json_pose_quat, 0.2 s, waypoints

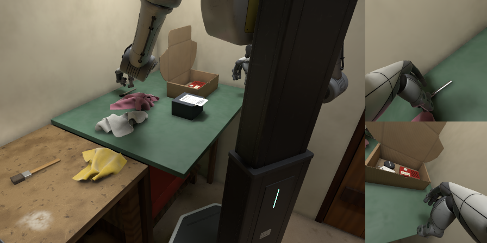R 421 -290 913, 0 0 -100, 100 1 0, 63, tips 12 11 134, 25 90 135, 7 90 135, -11 91 132. L 725 233 841, 0 0 -100, -85 -53 0, 8, tips 17 -33 122, 18 -69 124, 7 -47 80, -11 -43 72. Base. Camera -532 507 1350, 78 -38 -50, -43 -90 3
{"right": {"position": [0.421, -0.290, 0.913], "rotation": [0.001, -0.704, -0.711, -0.002], "gripper": 0.063, "thumb": [0.012, 0.011, 0.134], "index": [0.025, 0.090, 0.135], "middle": [0.007, 0.090, 0.135], "ring": [-0.011, 0.091, 0.132]}, "left": {"position": [0.725, 0.233, 0.841], "rotation": [0.001, 0.875, -0.484, 0.001], "gripper": 0.008, "thumb": [0.017, -0.033, 0.122], "index": [0.018, -0.069, 0.124], "middle": [0.007, -0.047, 0.080], "ring": [-0.011, -0.043, 0.072]}, "base": [0.000, 0.000, 0.000]}

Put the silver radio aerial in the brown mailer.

{"right": {"rotation": [0.001, -0.700, -0.714, -0.001]}, "left": {"position": [0.725, 0.233, 0.835], "rotation": [0.001, 0.876, -0.482, 0.003], "gripper": 0.009, "middle": [0.006, -0.047, 0.080]}}
